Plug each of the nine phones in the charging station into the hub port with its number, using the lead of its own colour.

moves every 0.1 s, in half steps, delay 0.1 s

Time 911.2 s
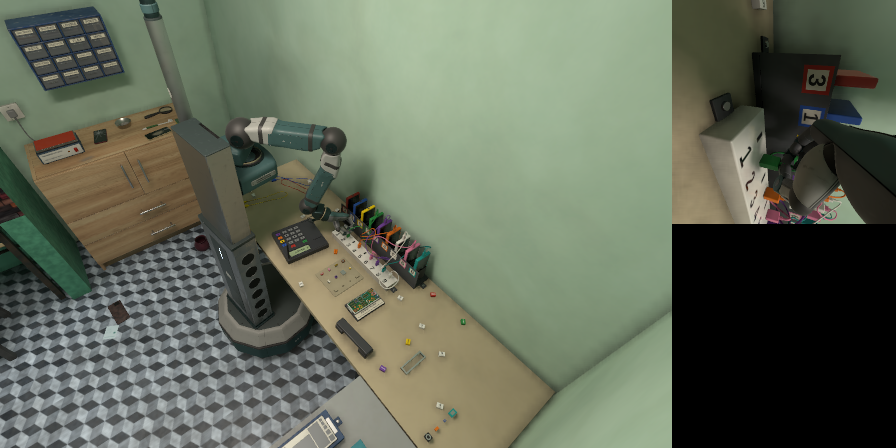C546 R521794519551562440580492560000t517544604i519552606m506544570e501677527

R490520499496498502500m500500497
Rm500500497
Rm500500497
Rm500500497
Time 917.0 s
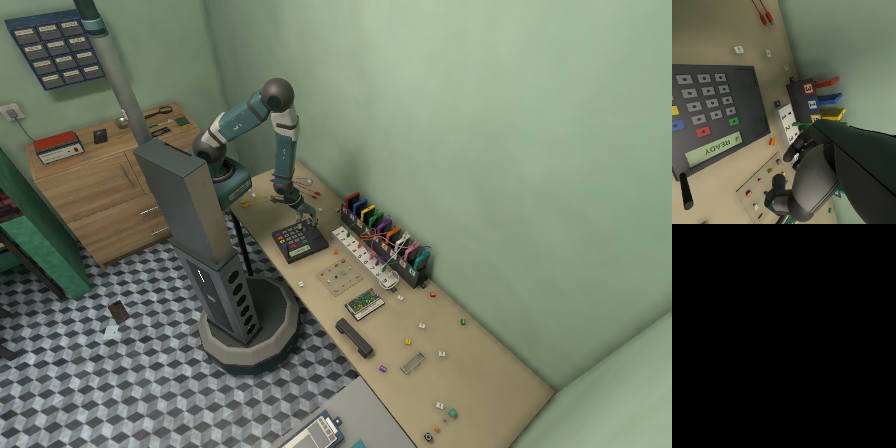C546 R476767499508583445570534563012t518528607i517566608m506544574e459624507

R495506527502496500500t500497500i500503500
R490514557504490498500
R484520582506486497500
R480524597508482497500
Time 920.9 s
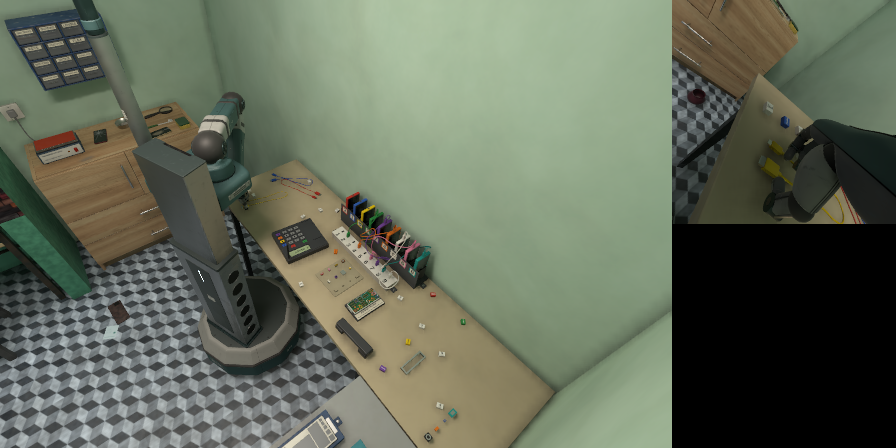C546 R392806577517598504479500598017t517525607i517569608m506544574e394682600

R503512486500502500500
R506504483500504500500
R510502481500504500500i499501500
R508504483500504500500
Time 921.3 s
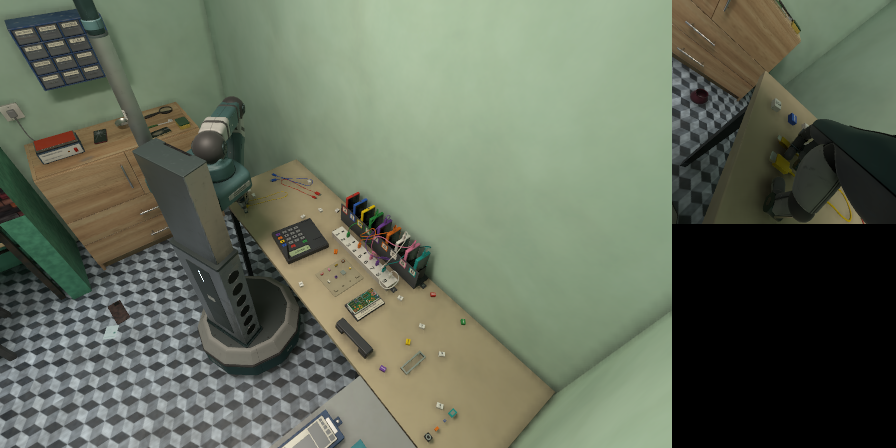C546 R392809575517598504480500598017t517525607i517569608m506544574e394686599

R505504489
hold
hold
hold
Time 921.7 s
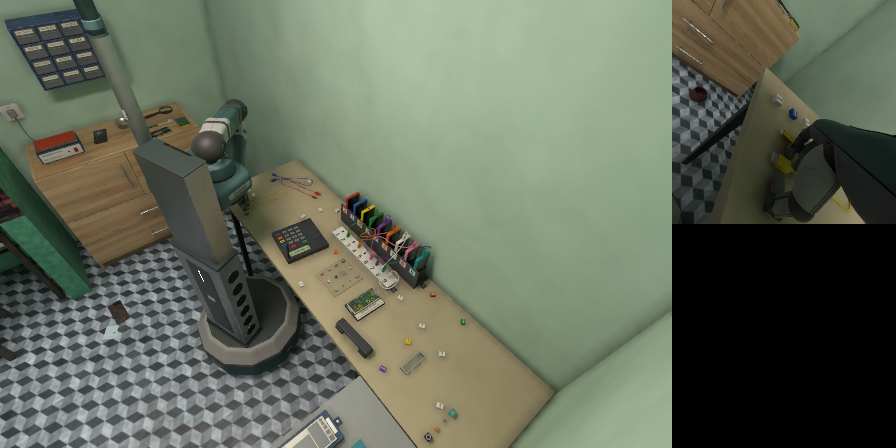C546 R393810572517598503481500598017t517525607i517569608m506544574e396689599

hold
Rt500501500i500499500
Rt501505500i501495500
hold
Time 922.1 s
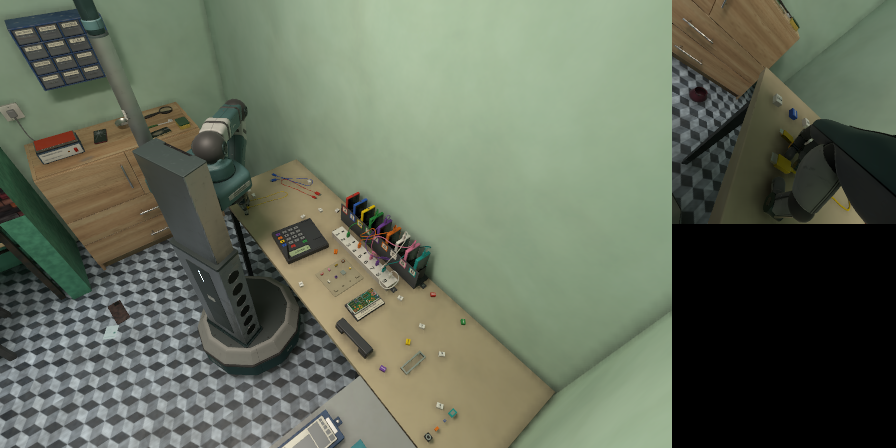C546 R394810572517598503481500598016t517525607i517569608m506544574e396689599

Ri501495500
hold
Rt500501500
Rt500499499i500498499
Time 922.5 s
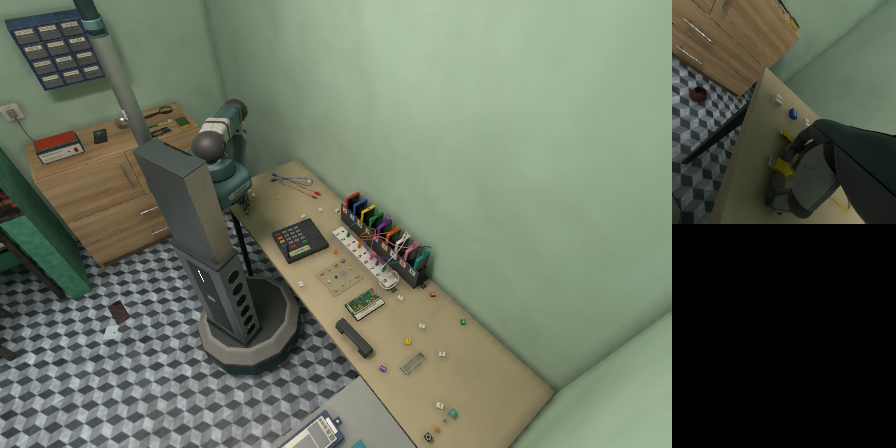C546 R394810572517598503481500598009t518530607i518564608m506544574e396688599

Rt500503498i501494498m500500498
Rt500501499i500498499m500499500
Rt500505498i500496498m500500498
Rt500500501i499503501m500500501
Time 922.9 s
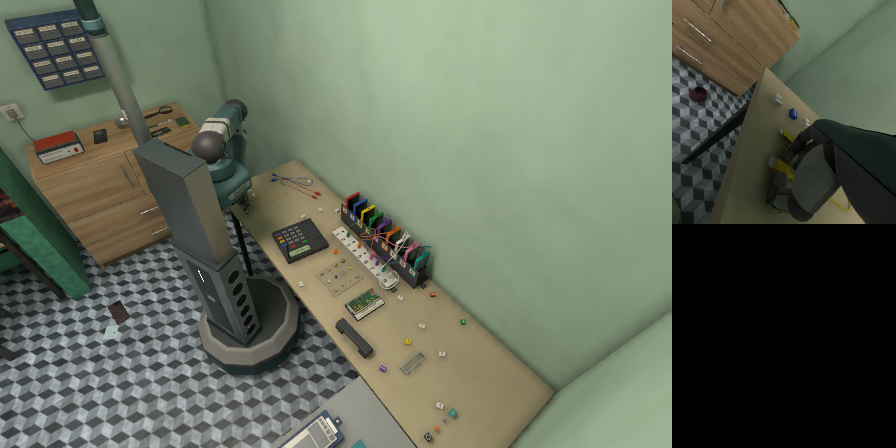C546 R394810572517598503481500598006t518531605i518561607m506543573e396688599

R500500500501510506500i499504501m500500501
R500500500500522516500t500498502i499504502
R498500500500530522500i500501501
R498500502501534524500t500499500
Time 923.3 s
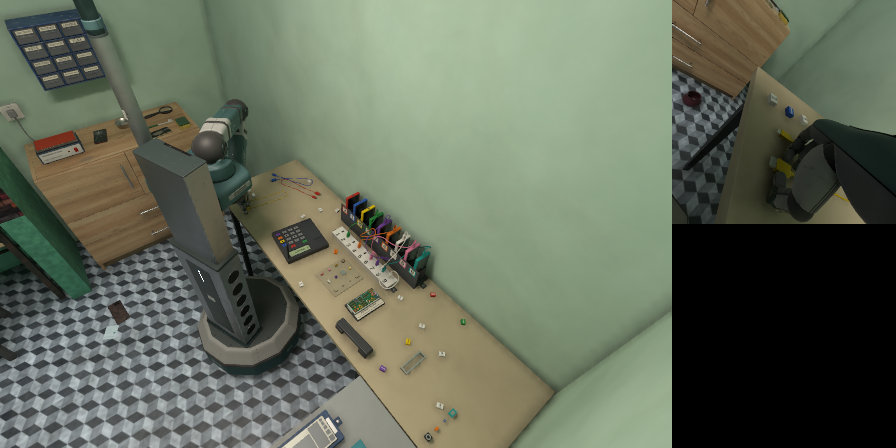C546 R393810572510600502492499600008t518531607i517564608m506543574e397689599

R498502500501536526500
R498502500501536526500i500499499
R496500500503536526500
R496500502507536525500
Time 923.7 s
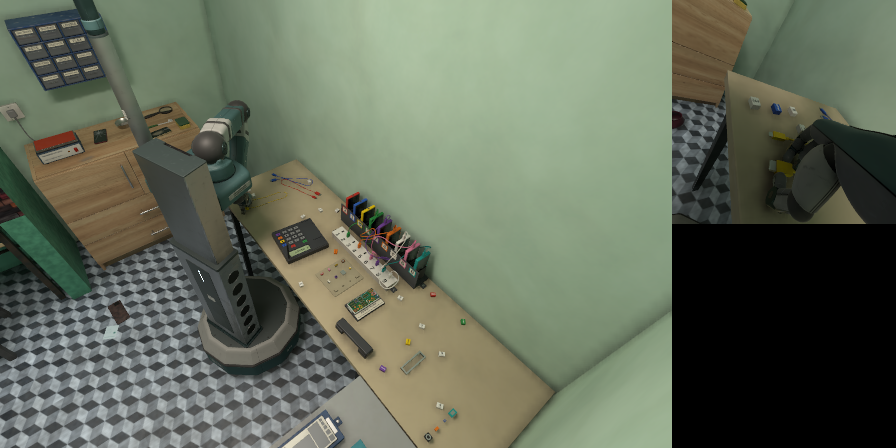C546 R392810573491600503520499598008t518530606i518564608m506543574e399690599

R496502502509534525500
R496502504511532525500
R496502504513532525500
R496502502513532527500
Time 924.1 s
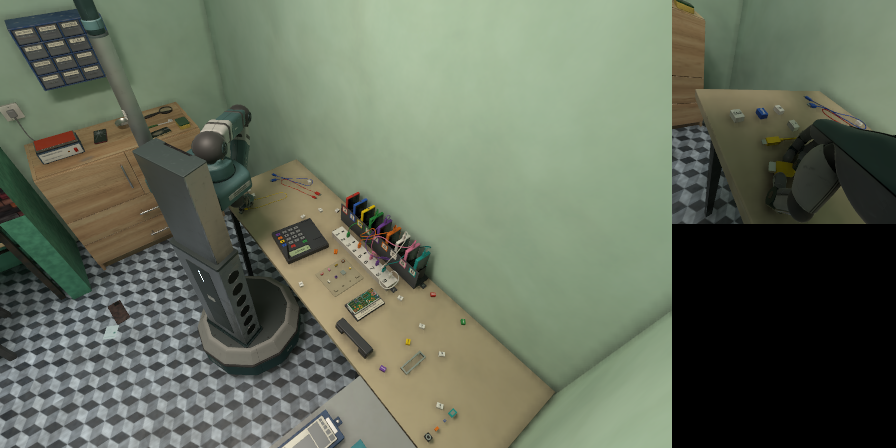C546 R390810574474595514544499590008t518530606i518563608m506543574e399694598

R496502504515530527500t500501500
R497502508519526526500
R497502508521524526500
R497502508523522526500
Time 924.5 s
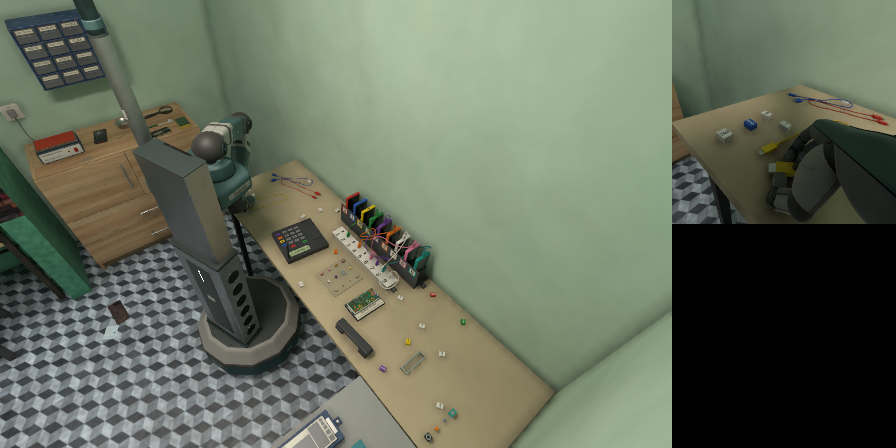C546 R389810576460586533563499578008t518531606i518563608m506543574e399702596

R497504508521518524500
R499502506516514518500
R501502506509510513500
R500502504505504506500m500500501
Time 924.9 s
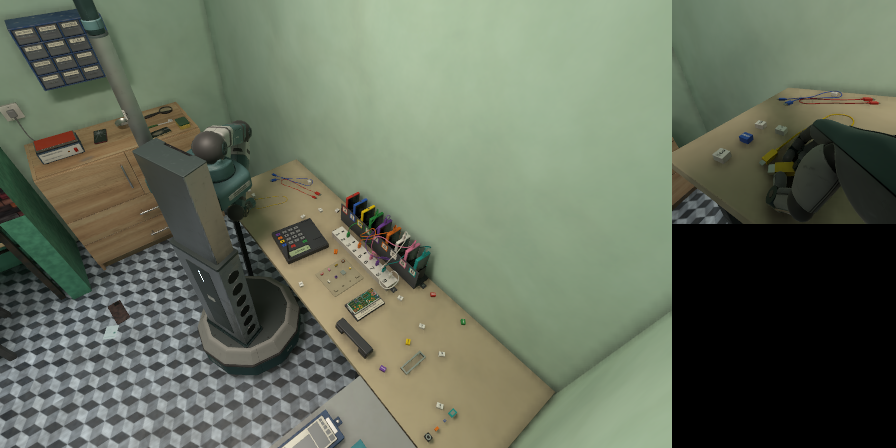C546 R388810578453573549572500569007t518531606i518563607m506543574e398710593

hold
hold
Rt500505500i501496500
hold
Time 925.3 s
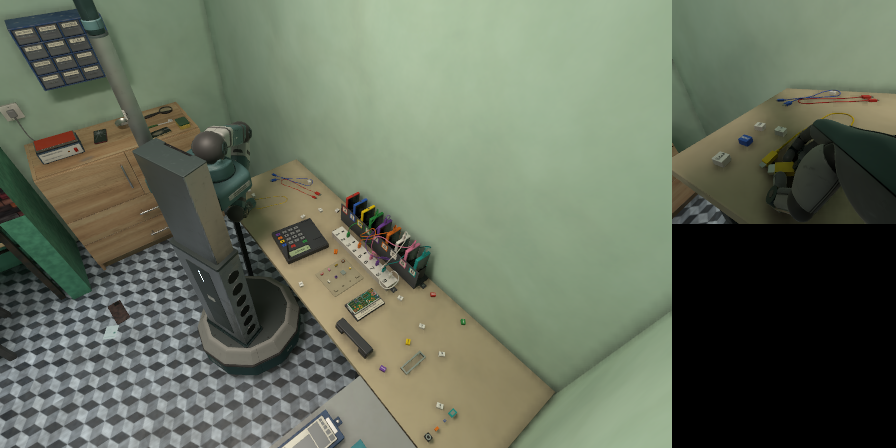C546 R388810578452572551573500568007t518531606i518563607m506543573e398711593

Rt500500499i499500500
Rt501509495i502491495m500500499
Rt502518489i503482489m500500497
Rt503524485i505478485m500500497
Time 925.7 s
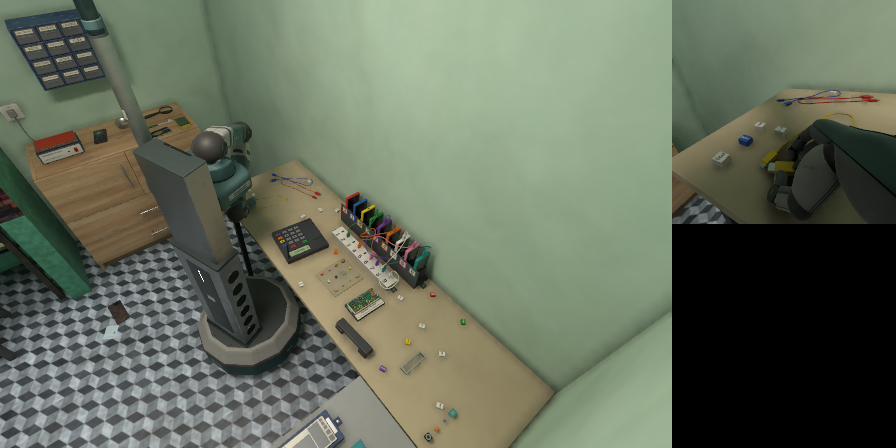C546 R388810579452572551573500568003t518534606i519562607m506543573e398711593

Rt503523486m500500497
Ri503478486m500500497
Rm500500497
Rt503523484m500500497
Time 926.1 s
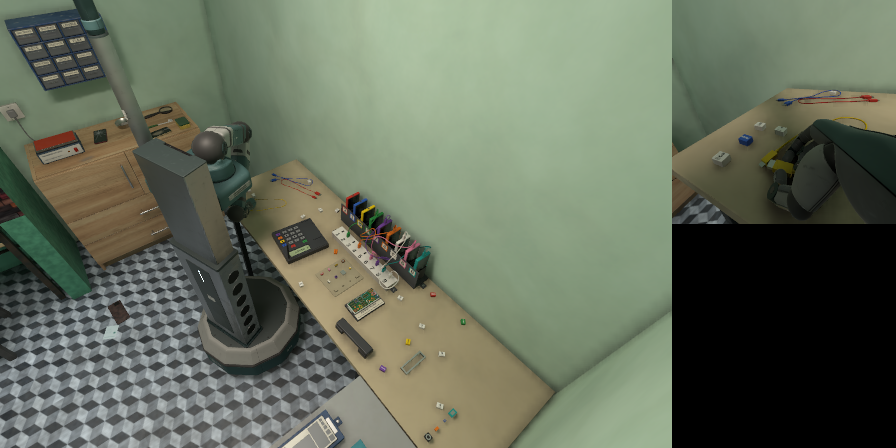C546 R388810579452572551573500569003t519534607i518561608m506543568e398711593

R500498500m500500497
R500492500
R500486500m500500497
R500482500
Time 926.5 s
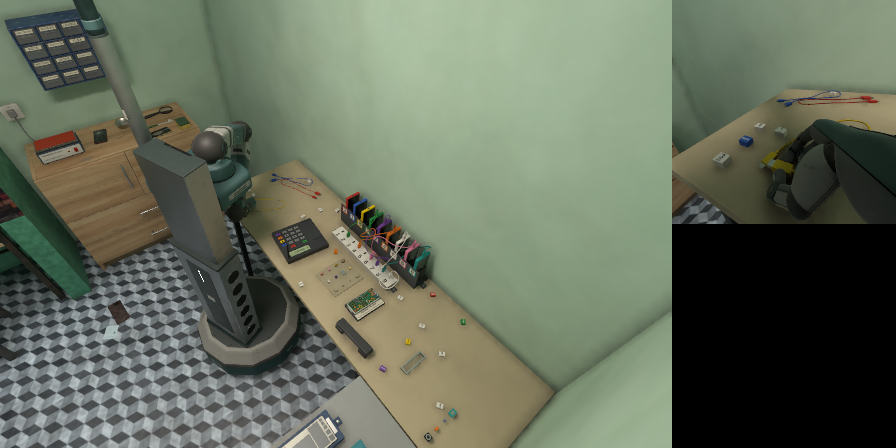C546 R388809578452572550573500569002t519534607i518560608m507543566e398710593

R500482500
Ri505479485m500501499
R500496500
hold
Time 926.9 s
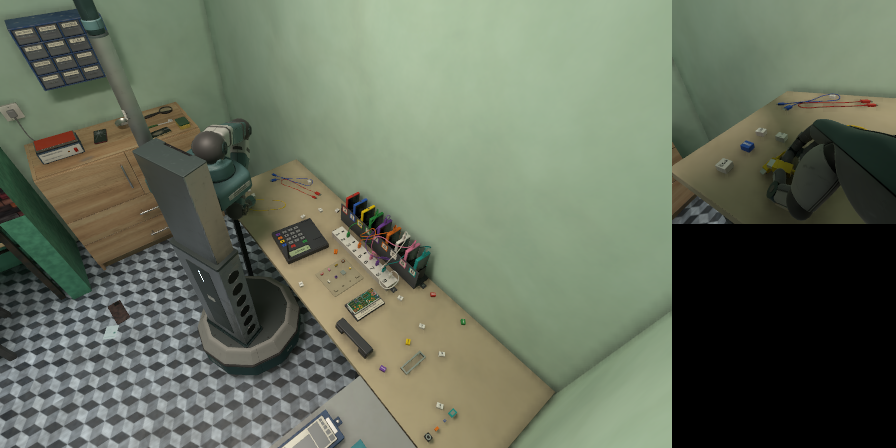C546 R388806578452572550573500569003t519534607i518560608m507544563e398708594

R500500500
R502500500498500500500
R504492502492502501500
R511480505486504501500
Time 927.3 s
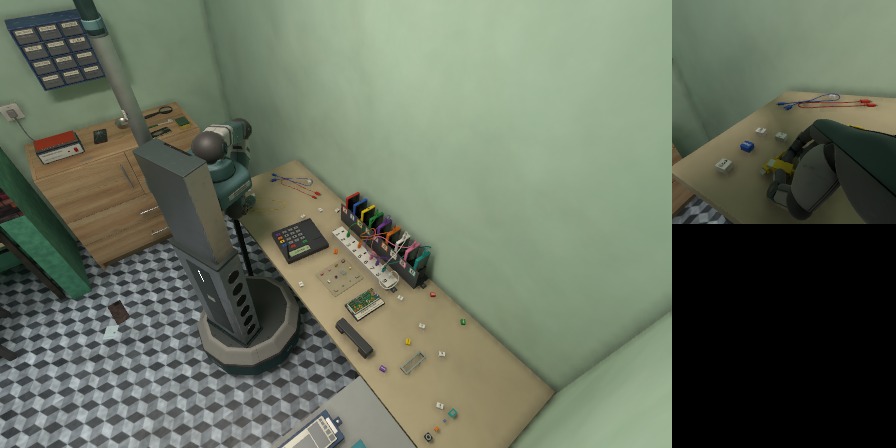C546 R388806578452573550573501568003t519534607i518560608m507544563e398708594

R523464512482510502500
R536450516478516502500
R555440524472522505500
R570434531468526505500
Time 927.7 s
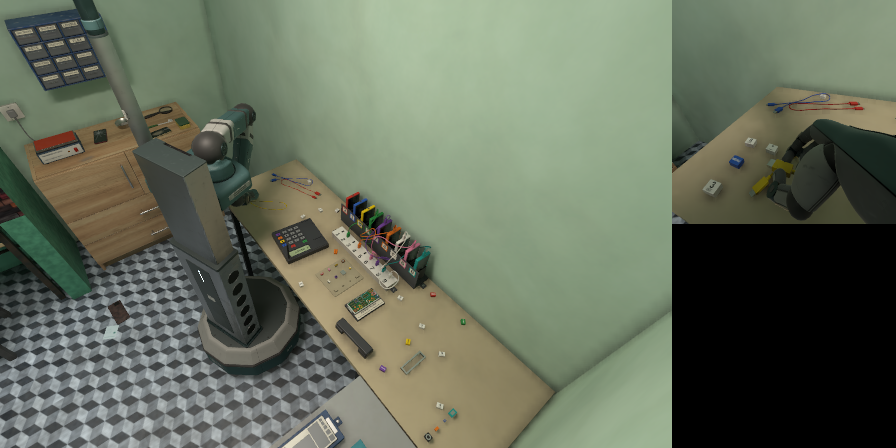C546 R394797581455579543579512560003t519534607i518560608m507544563e404693598

R582434536471528507500
R589436539475528507500
R589432539483526506500
R582428536490522503500
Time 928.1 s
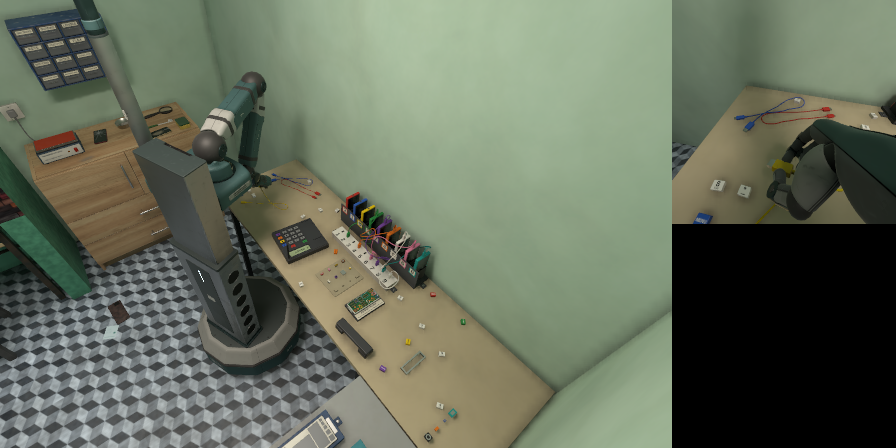C546 R412783589459584535588527538003t519534607i518560608m507544563e421657592

R574420532494518503500
R565410529494516503500
R557402526492512503500
R551396525492510505500
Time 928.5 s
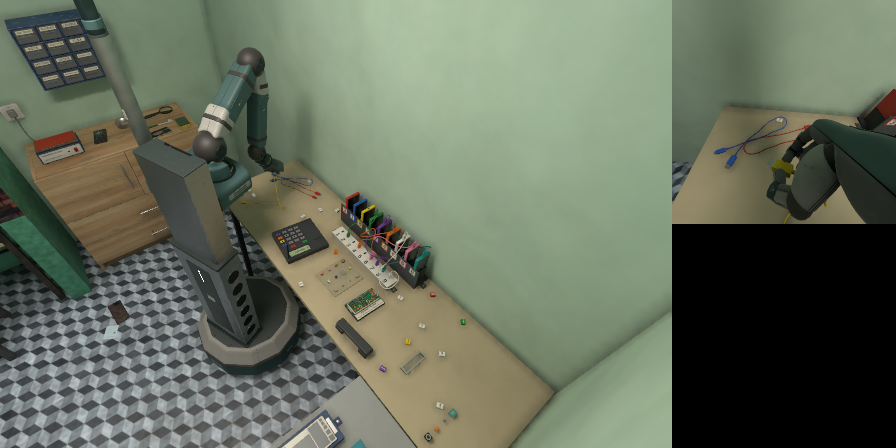C546 R427765596462585537592531525003t519534607i518560608m507544563e426628576

R547394523492510505500
R542394522492508505500
R540396520496506502500
R534398517502506498500
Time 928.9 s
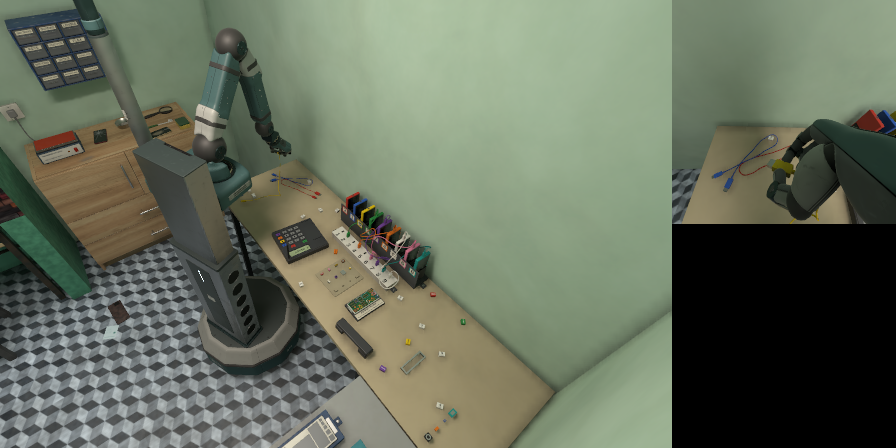C546 R437741601461585535592535517003t519534607i518560608m507544563e418606554

R528400513508504495500
R521404510509504493500
R515408506511502493500
R511410505513502491500
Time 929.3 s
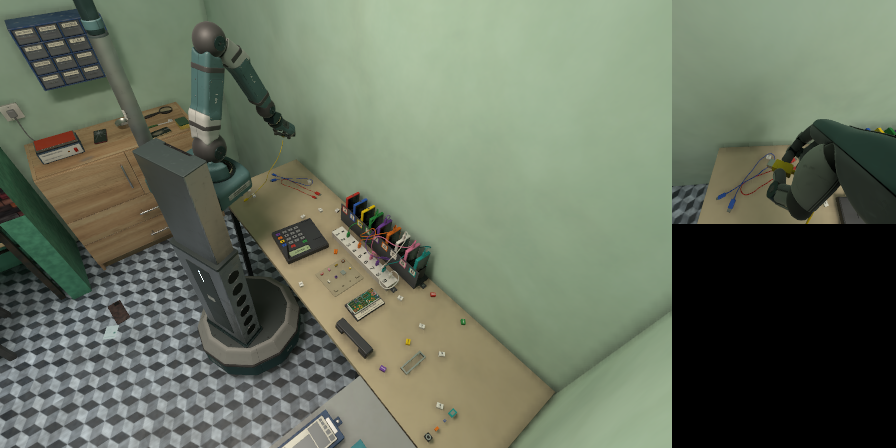C546 R443717603466584542594530516003t519534607i518560608m507544563e404594531

R507410505515502490500
R506410503513502491500
R508412501513502491500
R510414501511502491500
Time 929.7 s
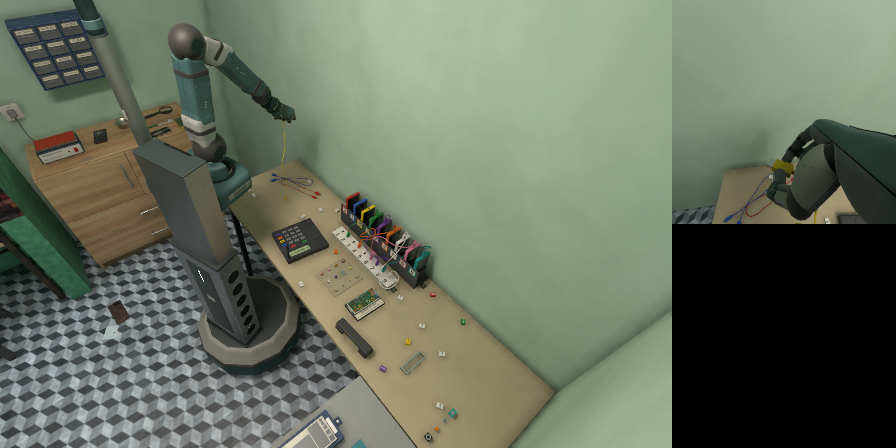C546 R445700604472582550596522517003t519534607i518560608m507544563e396592519

R518422496511504491500
R529432487511508491500
R542450478509512491500
R553468468507514491500
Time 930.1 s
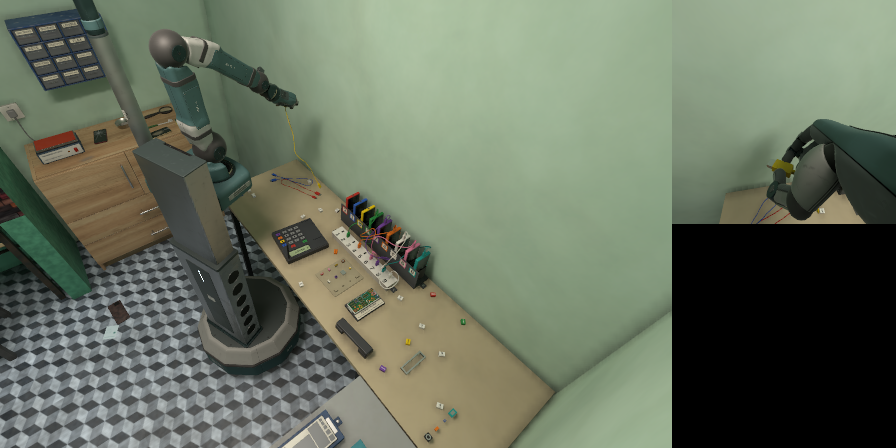C546 R450683602480579558598514514003t519534607i518560608m507544563e387592508

R563484463505518491500
R568492459505520491500
R570498454505520491500
R569500452503520490500
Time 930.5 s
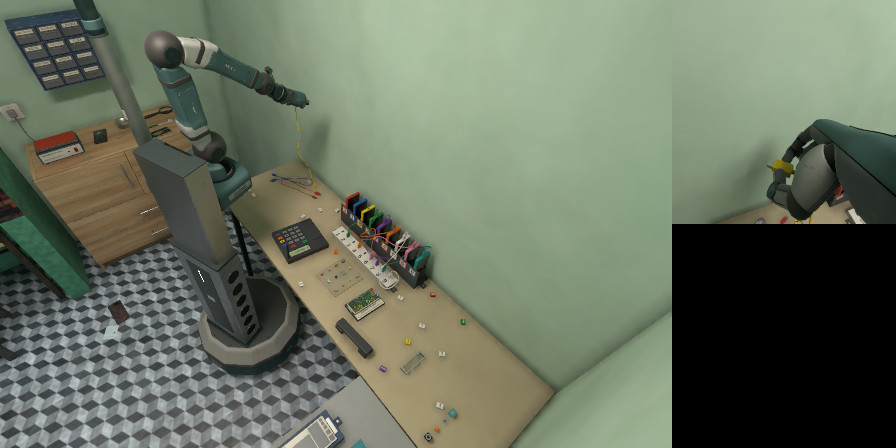C546 R464680595493577563600508502003t519534607i518560608m507544563e384593506

R571502452503518490500
R571502452503518490500
R568502455503518492500
R562502457501516492500
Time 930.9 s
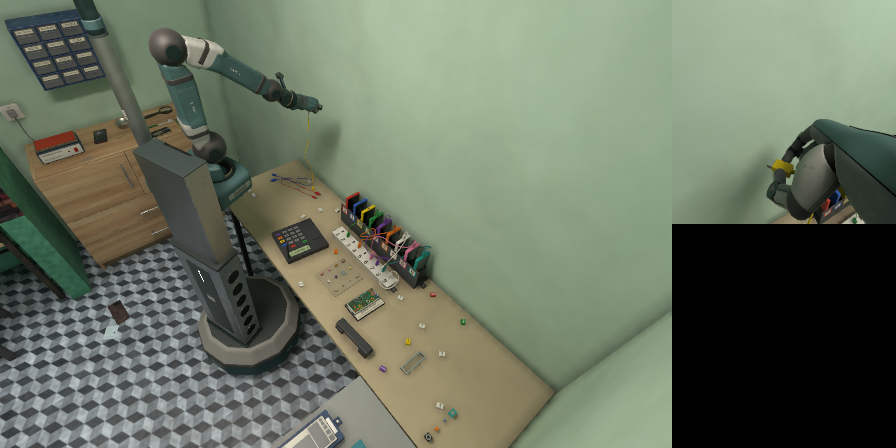C546 R479680585507575565599501488003t519534607i518560608m507544563e386592510

R552500462501512492500
R541500472501510494500
R526500481
R513500489500504498500
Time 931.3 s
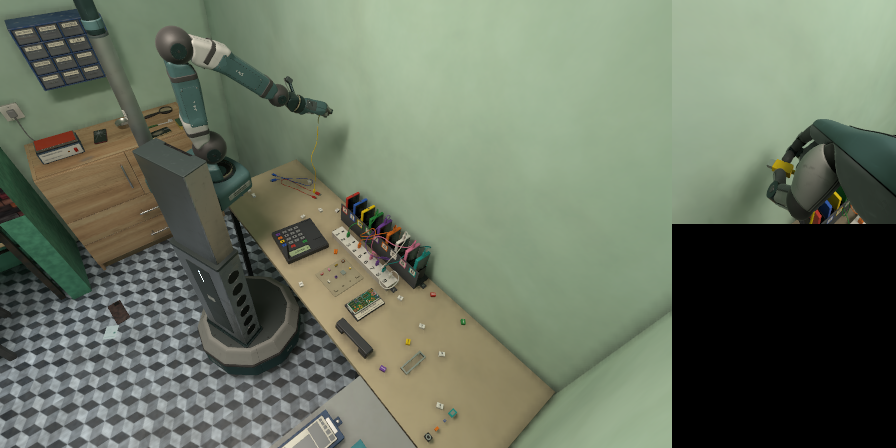C546 R489680579516574565598496480003t519534607i518560608m507544563e390592513

R507500493
hold
hold
hold
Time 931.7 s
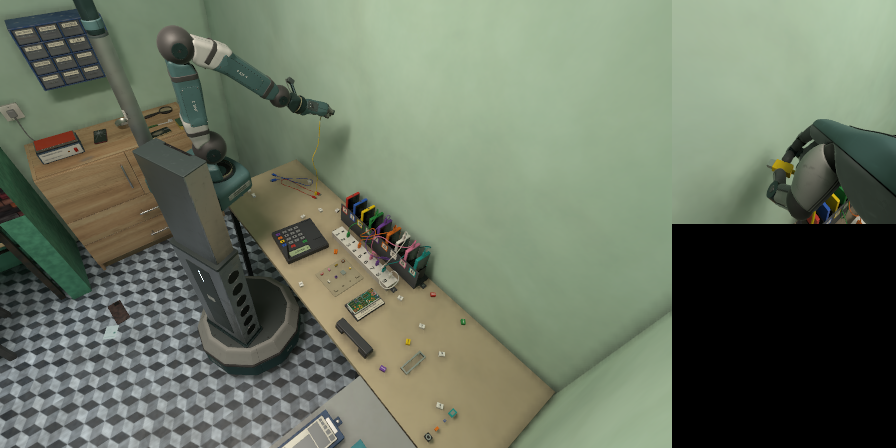C546 R490680578517574565598496479003t519534607i518560608m507544563e390592513

hold
hold
hold
hold
